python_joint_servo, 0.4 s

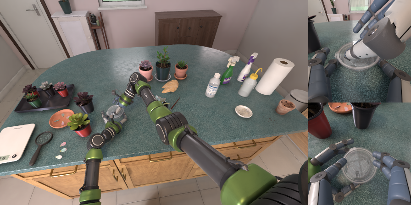R joints -17 55 39 -130 107 -159, 705 141 962, 22 65 -73, 97 -21 11, 62, tips 0 -40 146, 12 39 147, -12 39 146. L joints -1 2 98 60 -48 32, 688 139 921, 97 -2 -24, -5 -99 -11, 91, tips 0 46 146, 12 -77 145, -12 -48 149. Torso joints 593. Camera 114 -11 1599, 68 -10 -72, -15 -99 0
right.servo_j([-0.304, 0.959, 0.676, -2.263, 1.861, -2.784])
right.gripper.move(0.062)
right.move_thumb(0.000, -0.040, 0.146)
right.move_index(0.012, 0.039, 0.147)
right.move_middle(-0.012, 0.039, 0.146)
left.servo_j([-0.020, 0.027, 1.716, 1.047, -0.829, 0.565])
left.gripper.move(0.091)
left.move_thumb(0.000, 0.046, 0.146)
left.move_index(0.012, -0.077, 0.145)
left.move_middle(-0.012, -0.048, 0.149)
torso.move(0.593)

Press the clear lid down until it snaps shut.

right.servo_j([-0.281, 0.927, 0.864, -2.227, 1.859, -2.609])
right.move_thumb(0.000, -0.041, 0.146)
left.servo_j([-0.021, 0.029, 1.713, 1.046, -0.828, 0.565])
left.gripper.move(0.077)
left.move_thumb(0.000, 0.044, 0.145)
left.move_middle(-0.012, -0.043, 0.149)
